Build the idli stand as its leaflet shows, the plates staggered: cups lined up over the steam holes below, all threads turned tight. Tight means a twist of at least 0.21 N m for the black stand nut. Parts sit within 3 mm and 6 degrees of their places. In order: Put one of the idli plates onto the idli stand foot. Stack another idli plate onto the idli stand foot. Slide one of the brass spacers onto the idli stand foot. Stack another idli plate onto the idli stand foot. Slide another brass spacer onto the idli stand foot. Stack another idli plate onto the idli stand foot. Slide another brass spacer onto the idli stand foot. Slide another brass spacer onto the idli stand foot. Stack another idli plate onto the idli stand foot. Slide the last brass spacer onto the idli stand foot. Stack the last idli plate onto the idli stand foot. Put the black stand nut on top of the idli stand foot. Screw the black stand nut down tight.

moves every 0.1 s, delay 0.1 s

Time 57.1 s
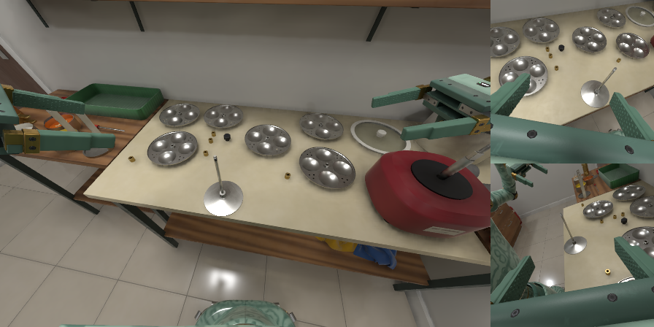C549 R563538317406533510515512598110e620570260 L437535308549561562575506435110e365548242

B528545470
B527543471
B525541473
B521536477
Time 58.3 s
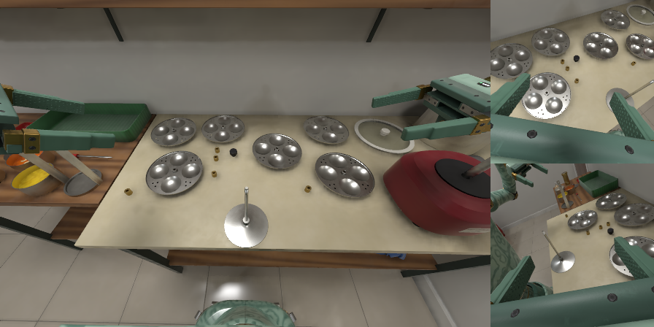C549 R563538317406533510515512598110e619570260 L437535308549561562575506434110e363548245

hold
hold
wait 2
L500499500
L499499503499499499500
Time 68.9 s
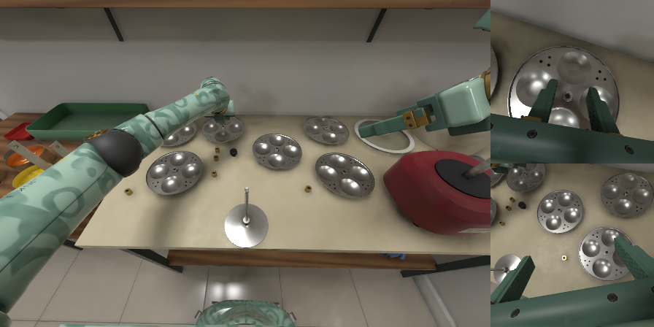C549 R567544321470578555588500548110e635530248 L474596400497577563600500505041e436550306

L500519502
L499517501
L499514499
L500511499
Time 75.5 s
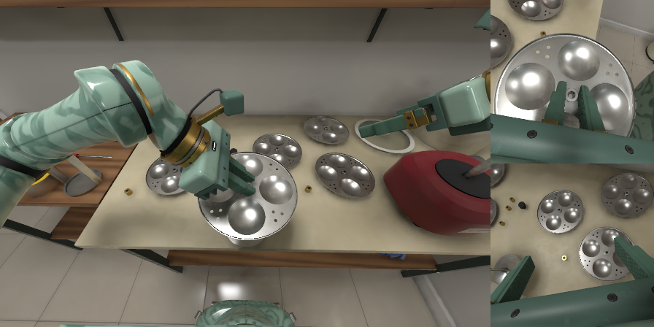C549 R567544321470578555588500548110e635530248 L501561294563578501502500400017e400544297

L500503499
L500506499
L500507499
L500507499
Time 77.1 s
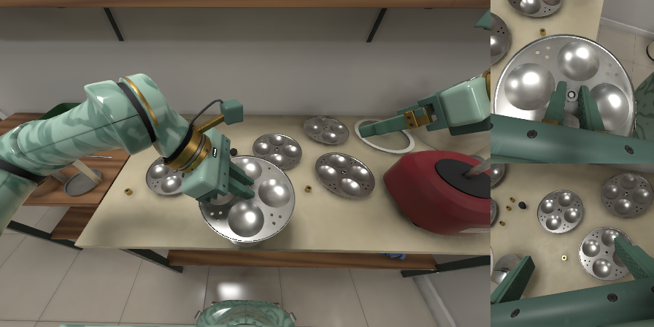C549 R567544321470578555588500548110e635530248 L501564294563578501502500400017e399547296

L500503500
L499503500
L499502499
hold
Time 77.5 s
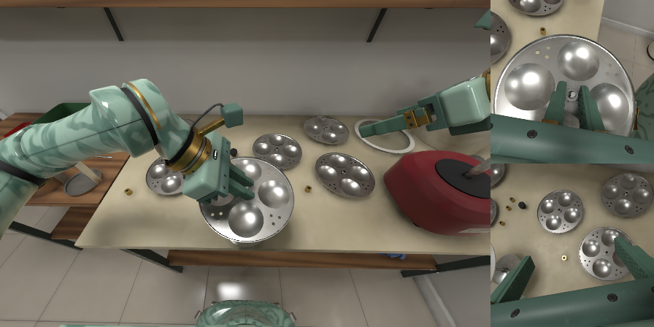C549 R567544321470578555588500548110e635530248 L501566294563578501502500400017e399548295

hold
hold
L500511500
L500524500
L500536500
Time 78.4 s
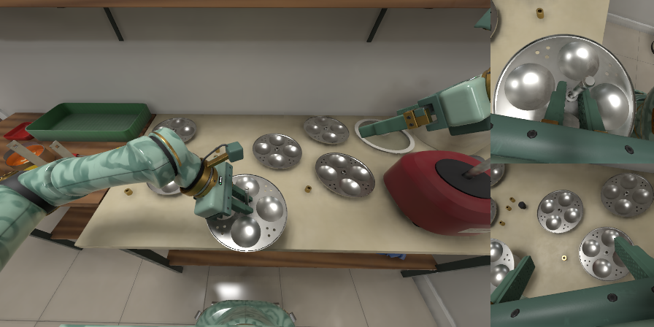C549 R567544321470578555588500548110e635530248 L501583294563578501502500400017e397563289

L500535500
L499524500
L499513499501500500522
L500505499
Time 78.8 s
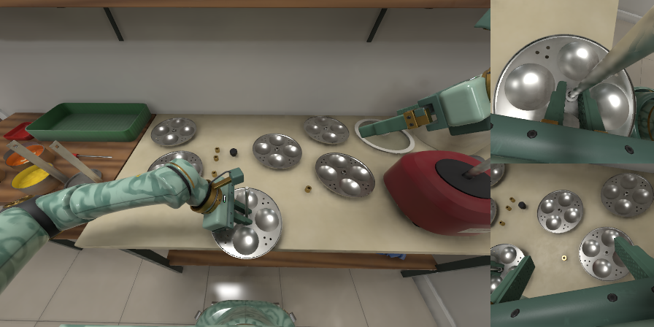C549 R567544321470578555588500548110e635530248 L501600294563578501502500400017e396572282

hold
hold
L499500501
L498490501
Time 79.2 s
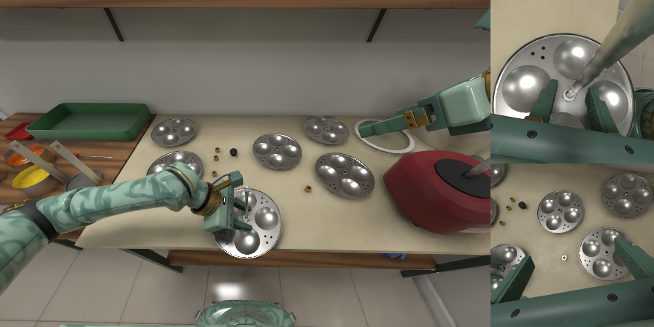C549 R567544321470578555588500548110e635530248 L501601294563577502502501400040e396573281

L496480501499498501500
L488480501498492502500
L480485503498486504500
L476490508498483505500
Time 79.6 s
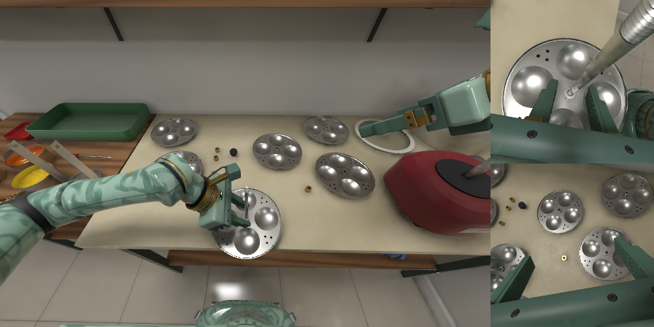C549 R567544321470578555588500548110e635530248 L500596294563578503505500400039e394569283

L476493514497482505500
L476493520497481505500
L476494523497482505500
L477494523497482505500
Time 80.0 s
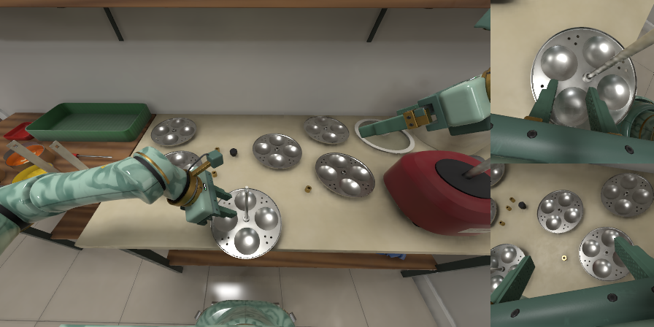C549 R567544321470578555588500548110e635530248 L489592298555582515530497405039e389562282

L478494523497482505500
L478494523497482505500
L477495523497482505500
L477495523498481505500
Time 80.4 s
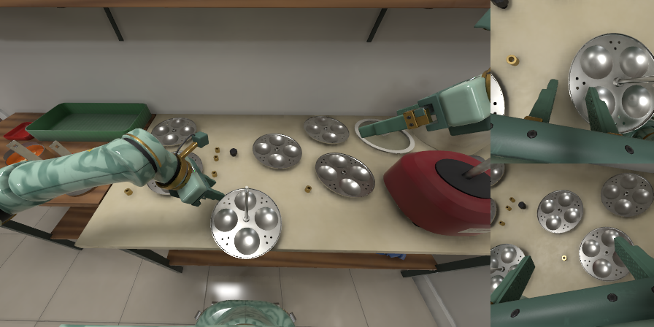C549 R567544321470578555588500548110e635530248 L478590310542587525558496418039e386555283

L477494522498481505500
L477494522498482505500
L478494521497483504500
L482495518498485504500
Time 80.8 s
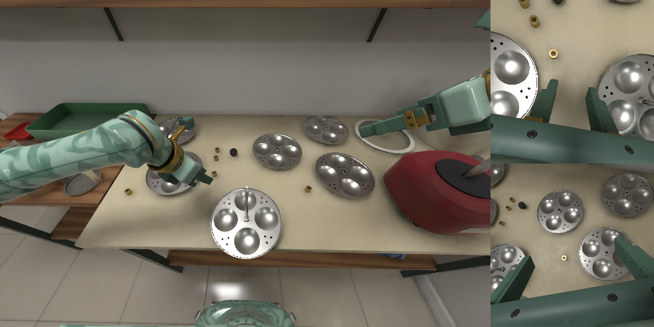C549 R567544321470578555588500548110e635530248 L468587320528591532578498437039e384550284

L487496513498489503500
L493498506499494502500
hold
hold
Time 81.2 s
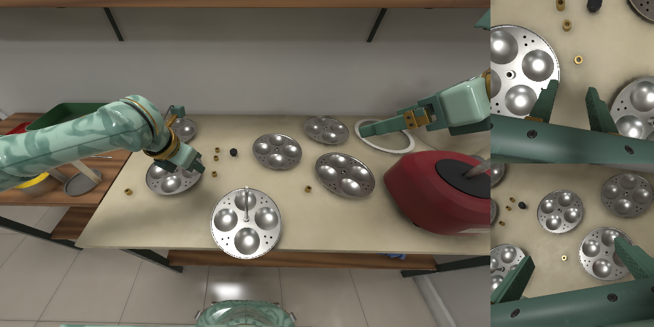C549 R567544321470578555588500548110e635530248 L462586326518593533587500451039e385546285

hold
R500497499 L500497499
R500489498e499494500 L500489499e501492497
R500480498501500500500e498488500 L500480499501500500500e501481494
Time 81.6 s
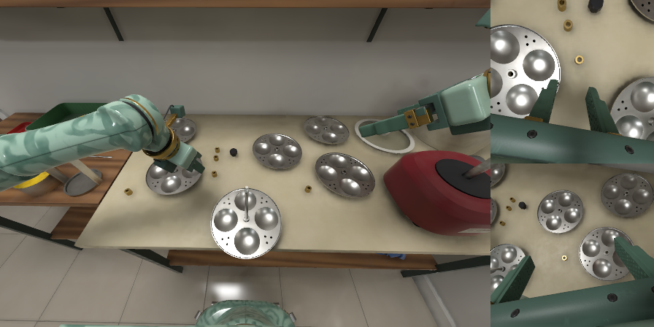C549 R567543321470578555588500548110e635530248 L462585326518593533587500452039e385546285

R500474498e497484501 L500474499e501473493
R500473498e496484504 L500473498e501471494
R500474500e496484504 L500474500e501473495
R500478501e496485503 L500478500e502477495
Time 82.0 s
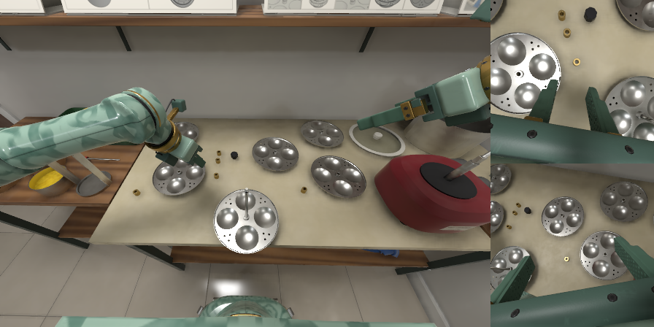C549 R567542325470577556588500548110e633534254 L463584330518592534588501452039e385546288

R500483501e497486501 L500484500e502480494
R500489501e498487498 L500489500e502484494
R500497501499500500500e499494499 L500497500499500500500e501493497
Re499499501
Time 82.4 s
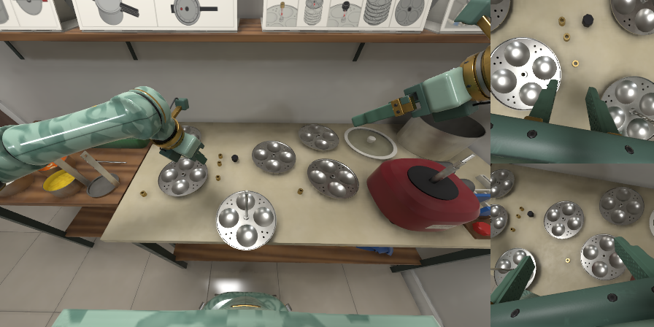C549 R567544329470577556588500548110e632537258 L463586334518593533587501452039e386545289

hold
hold
R500498498
R499502499500500500460 L497501500
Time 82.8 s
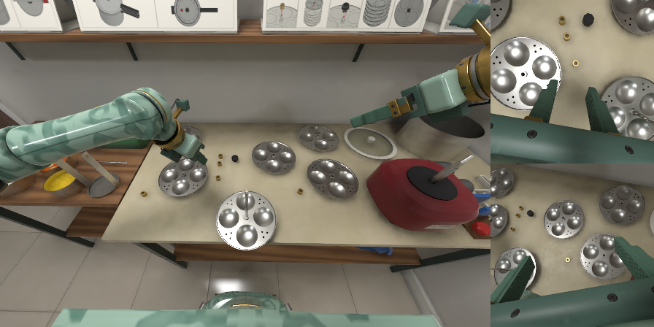C549 R567545329470578555588500548110e632537258 L463587334518593533588500452039e387545289

R497511500500500500460 L491508505501499499500
R493524500500500500460 L484517510502498499500
R490537501501500500468 L475525514503497499500
R488546501 L469531517504496498500
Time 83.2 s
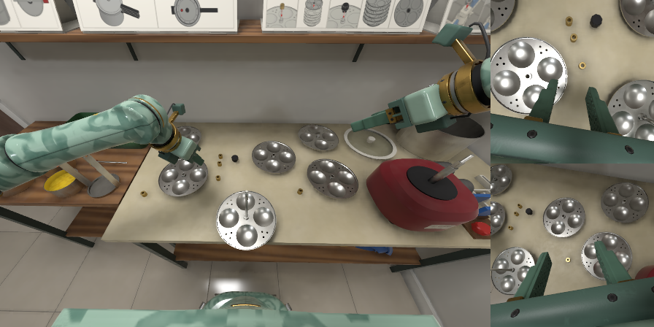C549 R565550329470578555588500548060e632538257 L459591337518592534588500453039e384548286

R487549501 L467533519504495498500
R486551501 L467533519504495498500
R486552501 L469531518504495499500
R487551501500501500500 L474526515504496499500
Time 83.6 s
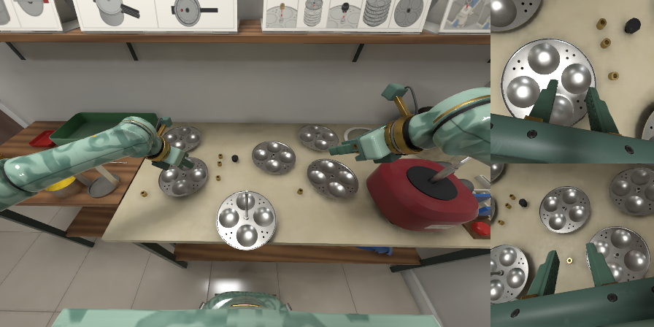C549 R559574330470578555588500548038e631546256 L444606345518590540591500459039e379554278

R487551501 L481518510
R486552501 L489510506502498499500
R487552501 L496503502501499500500
R487550501 L499500500
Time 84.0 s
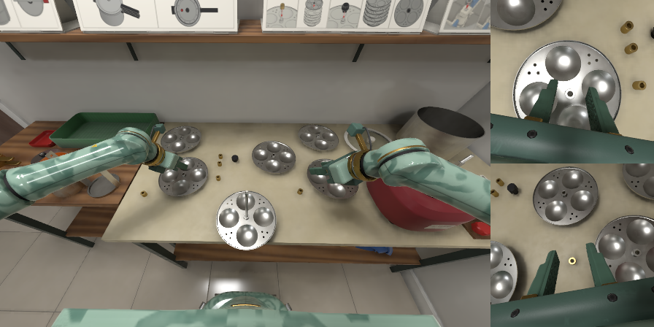C549 R553597331470578555588500547038e628558257 L437613349518588544593500463039e377557274

R489545501
R491535501
R495522501
R498511500
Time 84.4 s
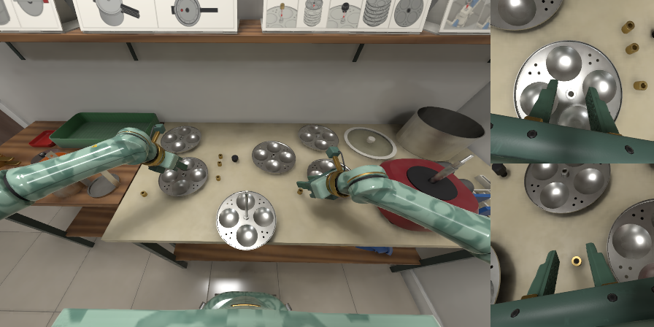C549 R549614331470578555588500547038e623568256 L437613349517588544593500463039e377557274

hold
R500500500
hold
hold
R500510500 L501510499
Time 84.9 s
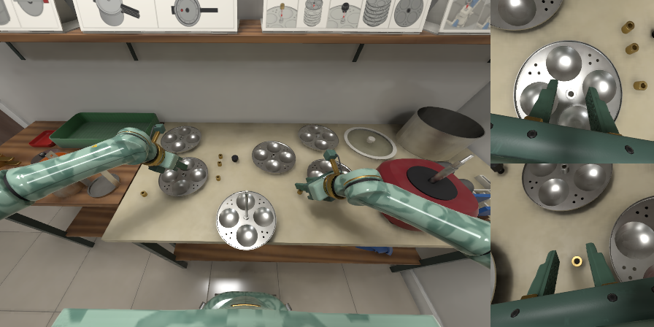C549 R548616331470578556588500547038e622570256 L437613349517588544593500463039e377557274

R501520499 L502520498
R501522499 L502522498
R501518499 L502517498
R500515499 L501514498
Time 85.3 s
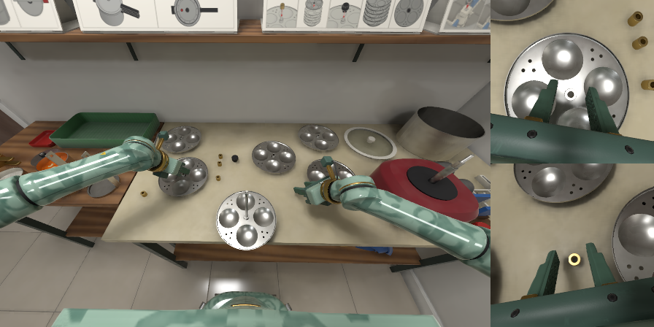C549 R549623331470578556588500547038e621572255 L438621349517588544593500462039e378560274

R500513499 L500512499
R500507500 L500508500
hold
hold
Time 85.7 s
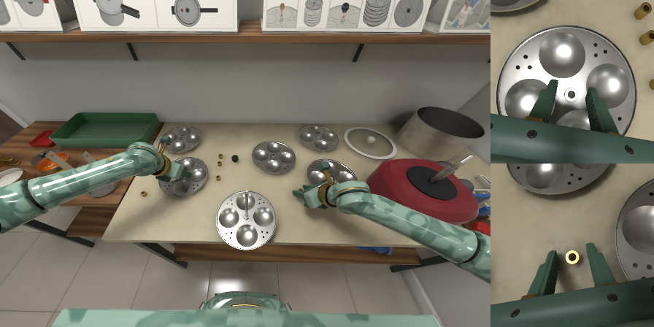C549 R549628331470578556588500547038e620574255 L438625349518588544593500463039e379562274

R500500500500500500462 L500501499500500500461
hold
hold
L500501500
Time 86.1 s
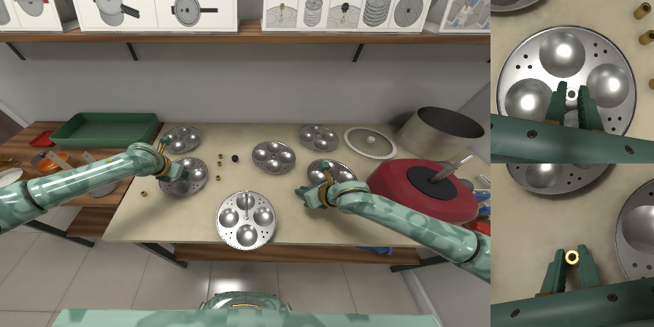C549 R549628331470578556588500547017e620574254 L438625349518588544593500463016e379562274

hold
R500499500
R500497500 L500499500
R500490499 L500491500
R500482499 L500482500
R500475499 L500474500
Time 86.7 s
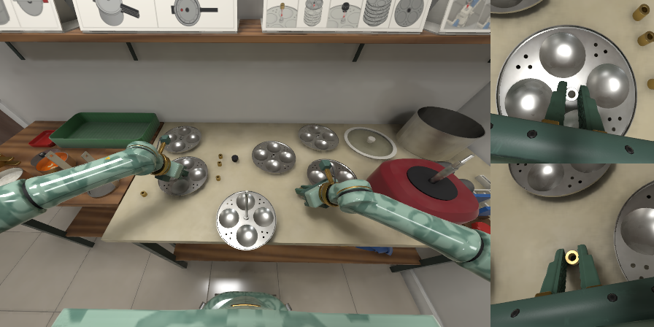C549 R549625331471578556588500547017e620574254 L438623349518588544593500463016e379561273

R500473499e504493503 L500472499
R500482500 L500481499
hold
hold
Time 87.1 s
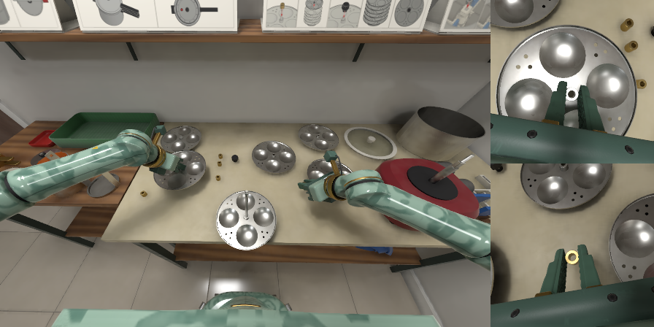C549 R549616331470578556588500547017e622570256 L438614348518588544593500463016e377557274

hold
R494493496500497500500
R486486492500494500500
R478477488500490500500
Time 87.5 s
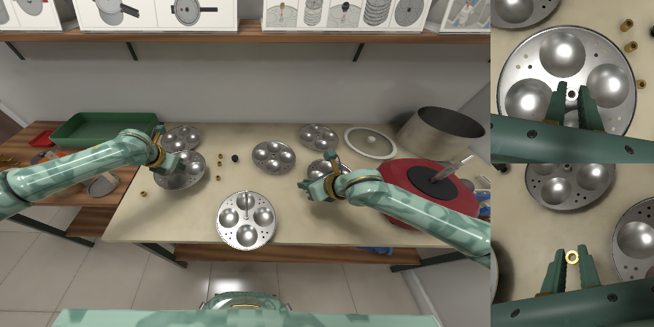C549 R547615330469578555587500550017e622570256 L438614348518588544593500463016e377557274

R471470485500487500500
R467467483500485500500
R466466482500485500500
R466465481500484500500
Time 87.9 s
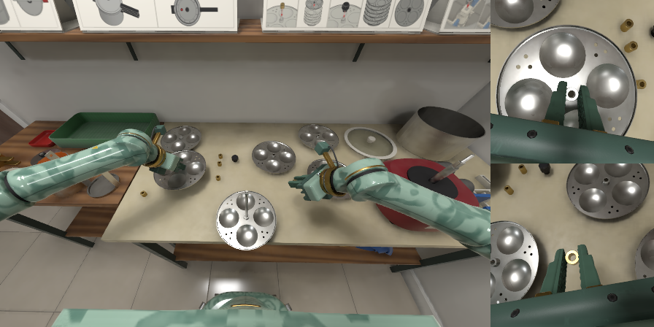C549 R536604325461578549578499563017e621568261 L438614349518588544593500463016e377557274

R466465481500484500500
R466465481499484500500
R466465481499484500500
R465465481500485500500 L500499500
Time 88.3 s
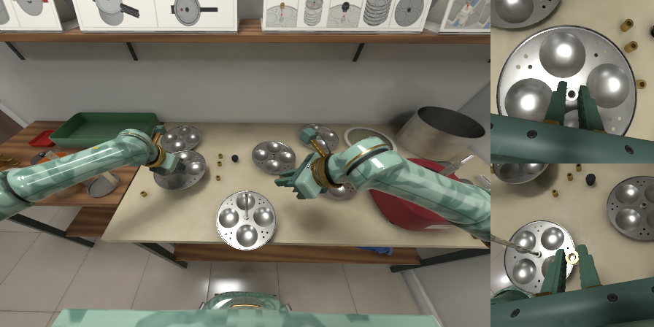C549 R520587316449578537559499581017e615565273 L438614348518588544593500463016e377557274

R464468480500486500500
R463473479500485500500
R464480480500485501500
R470487483500487501500
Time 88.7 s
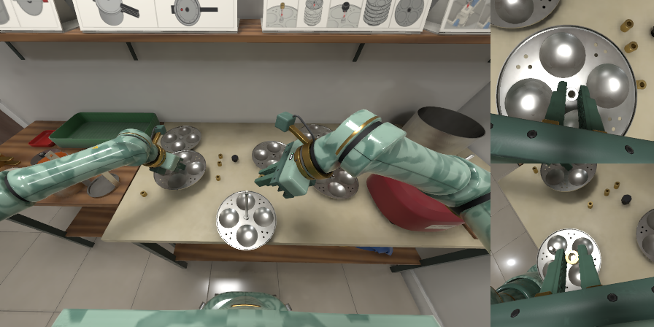C549 R507576309444578527543499591017e605559287 L438614349518588544593500463016e377557274

R479494488500491500500e481502512
R490498493500495500500
hold
hold
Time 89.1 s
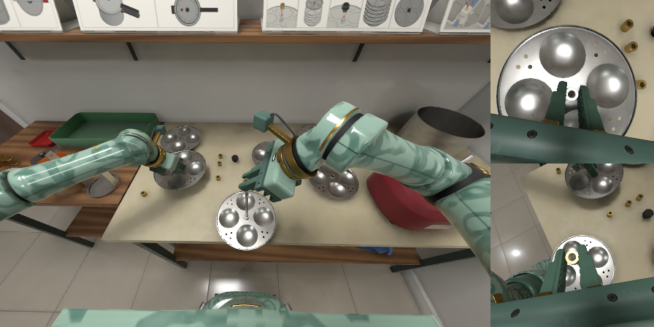C549 R497573303440578519529499596017e597559293 L438614349518588544593500463016e378557274

R500500500
R500501500
R501505499
R502510498
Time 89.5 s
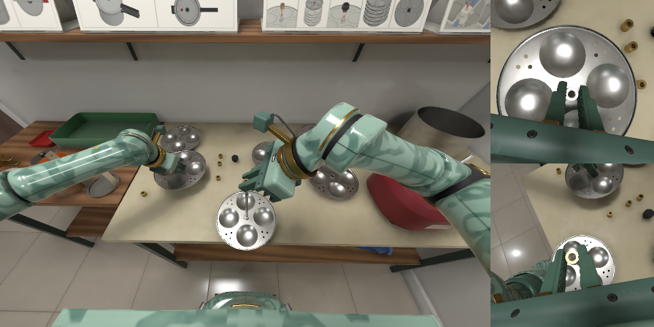C549 R497573303440578519529499596017e597559293 L438614349518588544593500463016e378557274

R501511499
R500509500
R500505500
hold
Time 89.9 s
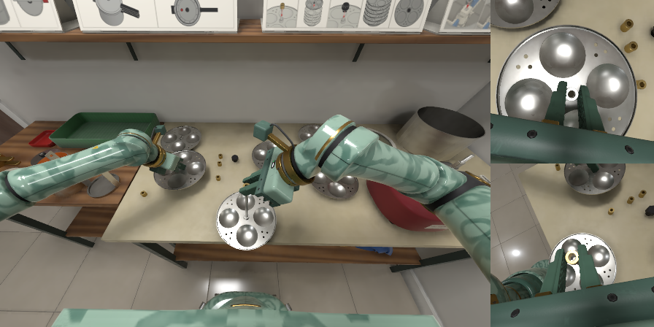C549 R497578303440578519529499596017e597563291 L438614349518588544593500463016e377557274

R501500499
hold
hold
R500500500
R500501500
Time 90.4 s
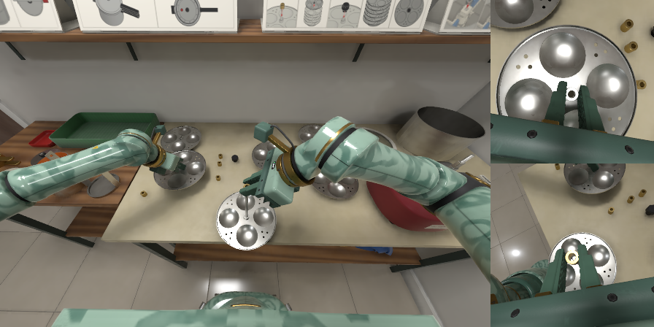C549 R498578303440578519529499596017e598563290 L438614349518588544593500463016e377557274

R500502500
R500504500
R500506500
R500507499
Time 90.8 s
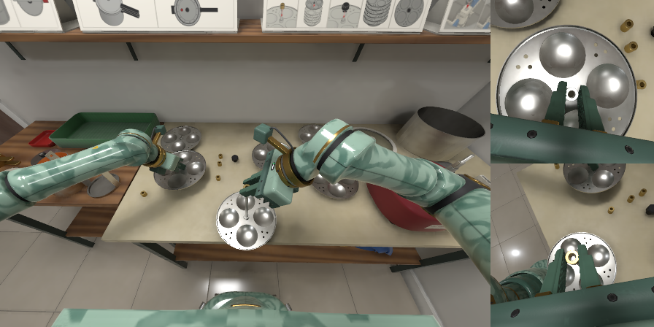C549 R498579303440578519529499596017e598564290 L438614349518588544593500463016e377557274

R501507499
R501507499
R500507499
R500506500
